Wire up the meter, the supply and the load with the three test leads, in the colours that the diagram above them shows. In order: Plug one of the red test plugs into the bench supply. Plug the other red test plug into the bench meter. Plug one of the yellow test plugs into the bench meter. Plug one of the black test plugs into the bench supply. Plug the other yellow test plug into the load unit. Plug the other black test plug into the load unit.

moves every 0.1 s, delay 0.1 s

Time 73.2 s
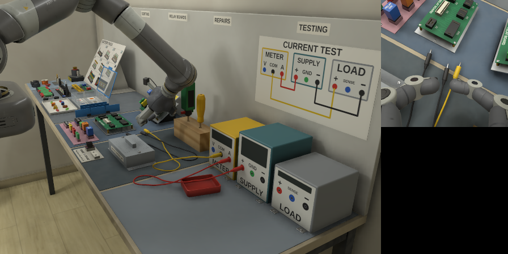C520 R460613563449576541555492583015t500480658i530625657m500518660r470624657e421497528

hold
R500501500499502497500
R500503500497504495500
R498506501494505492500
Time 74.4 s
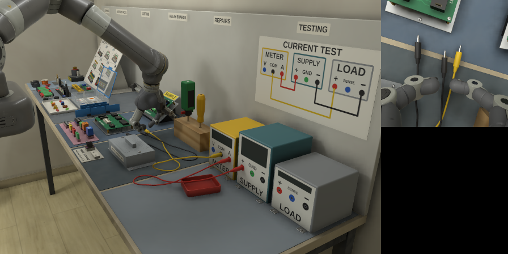C520 R460621565487596524571492570015t500480658i530625657m500518660r470624657e387500541

R499511501497502497500
R500511500499501499500
R499510501
R498506501
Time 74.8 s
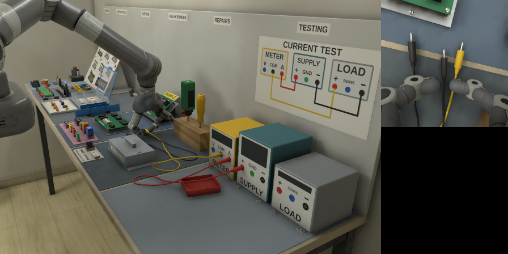C520 R460626565494598519574492567015t500480658i530625657m500518660r470624657e382505543

R498503499
R497502497
R495502496
R495502496
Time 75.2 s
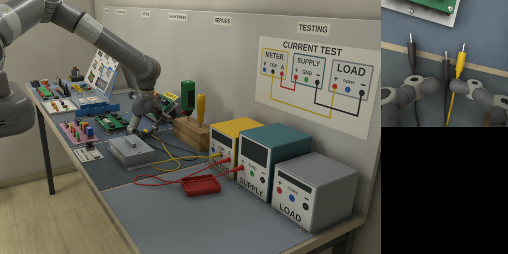C520 R459628565494598519574492567015t500480658i530625657m500518660r470624657e381506543

R497501497
hold
hold
hold
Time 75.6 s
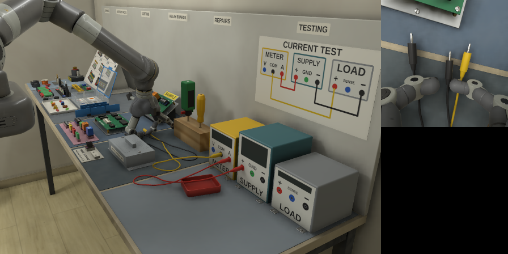C520 R458629564494598519574491567015t500480658i530625657m500518660r470624657e381505543

R499500498
R498501497
R498502498m500499500
R499503498t500500501
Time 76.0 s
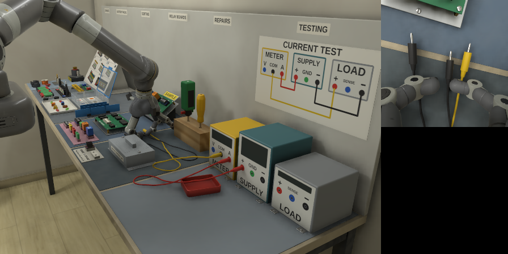C520 R457629563494598519574491567014t500480657i530625657m500518660r470624657e380505543

hold
Rt500504501m500501500
Rm500501500
hold
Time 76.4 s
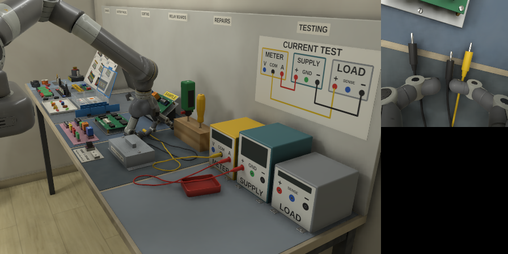C520 R457629563494598519574492567012t500482657i530625657m500518660r470624657e380505543

Rt500503501
Rt500503500
Rt500503500
Rt500503500
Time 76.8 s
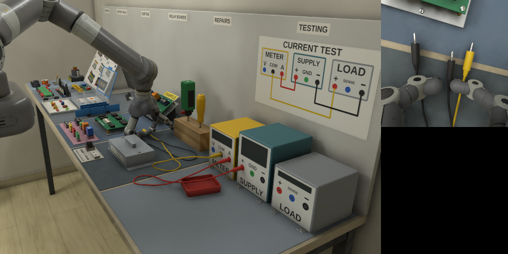C520 R457629562494598518574492567011t500485658i530625657m500519660r470624657e380505543

Rt500503500
Rt500503500
Rt500503500
hold
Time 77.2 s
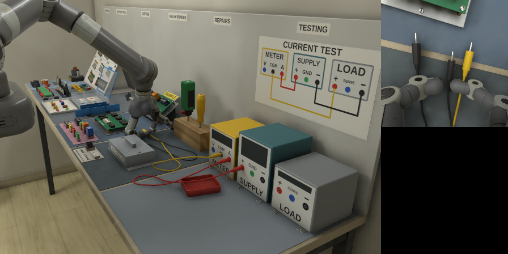C520 R457629562494598518574492567009t500486657i530625657m500519660r470624657e380505543

Rt500503500
Rt500503501
hold
Rt500503501
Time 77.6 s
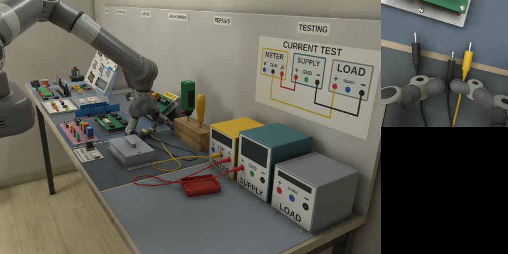C520 R457629562494598518574492567007t500488657i530625657m500519660r470624657e380505543

hold
Rt500503500
Rt500503500
Rt500503500
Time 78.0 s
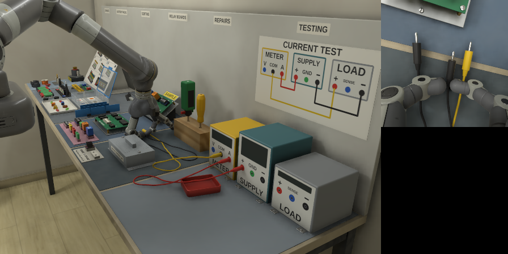C520 R457629562494598518574492567005t500491658i530625657m500519660r470624657e380505543

hold
Rt500503500
Rt500499500i500499501m500497499
Rt500500499i500496503m500495498r500497503
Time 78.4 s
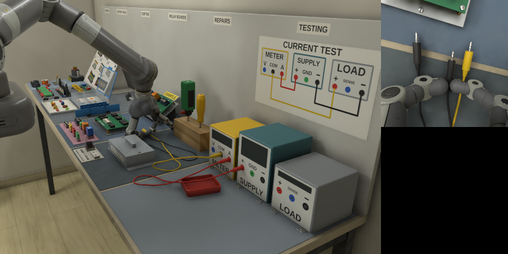C520 R457629562494598519574492567002t500493657i530625657m500519660r470624657e380505543

Ri500495504r500495504
Rt500501499i500495504m500495498r500494505
R500501500i500496503r500495504
Rt500502499i500496504m500494497r500496503
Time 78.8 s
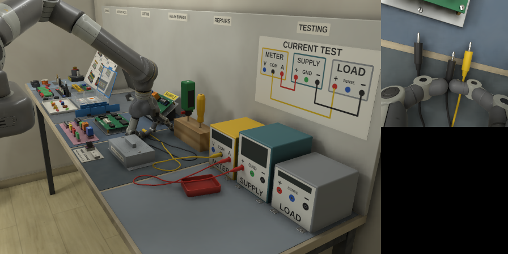C520 R457630563494598519574492567001t500493656i530620660m500517659r470620661e380505543

Rt500503499i500496503r500496503
Ri500496503m500493497
Rt500504498i500498501m500492496r500497502
Ri500498501m500492496r500497502
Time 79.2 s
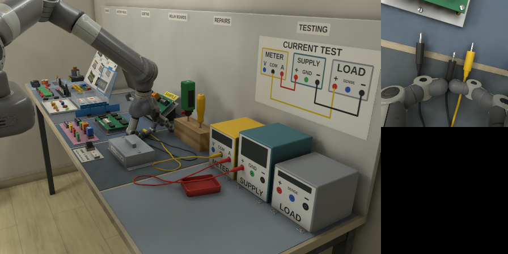C520 R457630563494598519574492567000t500493656i530615665m500516659r470615664e380505543

Rt500505498i500498502m500491496r500497502
Rt500505497i500498502m500490495r500497502
Ri500497502
Rt500506496i500499500m500489494r500496503
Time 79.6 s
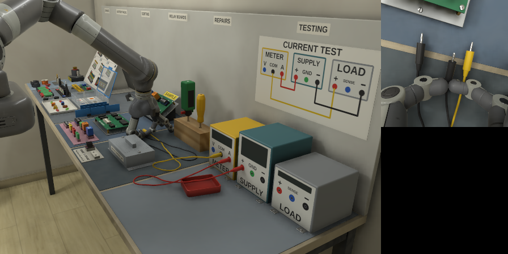C520 R457629563494598519574491567000t500493657i530613666m500516659r470614665e380505543

Ri500499500m500488494
Rt500507496i500498501m500487494r500496503
hold
Rt500508495i500497502m500486492r500495503
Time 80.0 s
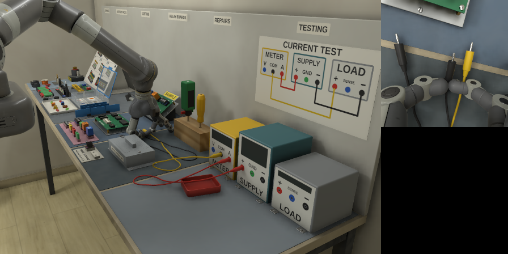C520 R457629563495598519574491567000t500493657i530611667m500516659r470613666e380505543

hold
R499499500t500509494i500497502m500484491r500494504
R499495498
R500489493500501501500t500510494i500497502m500483491r500493504e498493498
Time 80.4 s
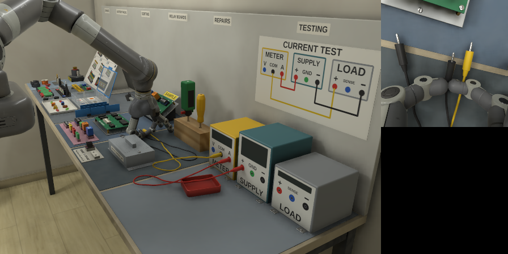C520 R457629563495598519574491567000t500493657i530608669m500515659r470611667e380505543

R501483486501503502500t500511493i500495503m500483490r500493504e501487496
R504479475504507504500t500508495i500493504m500486493r500492505e511478492
R509477466507511506500t500508495i500493504r500492504e522473489
R514479458509514507500t500510494i500494503m500484491r500493503e535473485
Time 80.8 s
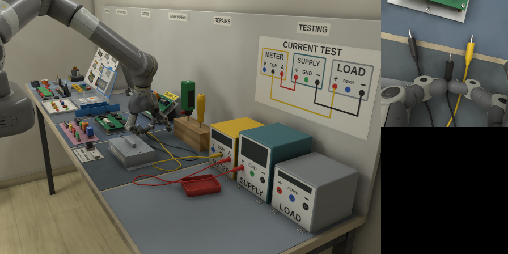C520 R457622556493597522577491563000t500493657i530603673m500515659r470603672e381499541

R519483454511517508500t500512492m500481488e546477482
R522487453513518508500t500513491i500497501m500479487r500498501e552483480
R524489453514519507500t500514491m500478487e554487477
R525491453514519506500i500500499m500478486r500501500e555491474
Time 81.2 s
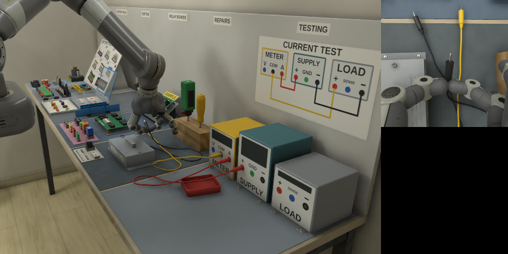C520 R465614537491591540591491540000t500494657i530597676m500515659r470596675e399488534

R526492453513519504500t500514490i500502499m500477485r500502499e554494471
R526493454512519503500t500515489i500501500m500476484r500501500e548498472
R526494455509519502500t500512492i500498501m500480488r500498501
R526495456506519501500t500509494i500494503m500485492r500494502
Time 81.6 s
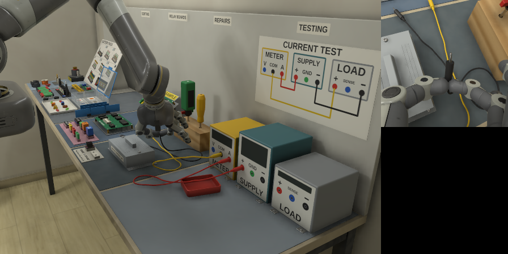C520 R477610517500580560599492509000t500494657i530597675m500515659r470597675e423486521

R527495456503519500500t500508495i500496502m500487493r500496502
R528497456501519500500i500499501m500486492r500499500e520506487
R528498457500519500500t500510493i500501499m500483490e518509490
R528498458500519500500t500512492m500480488r500501499e517509490
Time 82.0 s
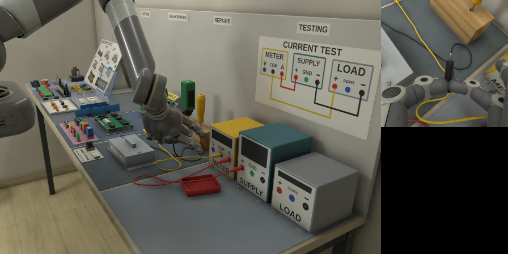C520 R489608497518576562598494479000t500494658i530593677m500515660r470593677e435487512

R529498457500520500500t500514490m500477486e516510490
R530499455500521499500t500515489m500475484e515512491
R529501458501520499500t500517487i500501500m500472481e515513492
R529502460501520500500
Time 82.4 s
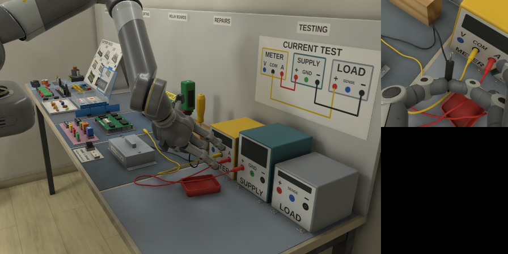C520 R503607477535576555587494452000t500494658i530594676m500515660r470593676e443491507

R531503460500520499500r500501500
R531505460500520499500
R532507460500520499500e513522495
R533511463500519499500e513525495
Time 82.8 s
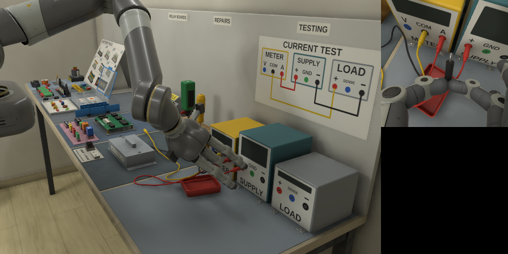C520 R517609459550575543569495428000t500494658i530595676m500515660r470594676e450498502

R533514468500517499500e512526496
R529517475500514499500
R524518483499510499500
R517515490499506499500
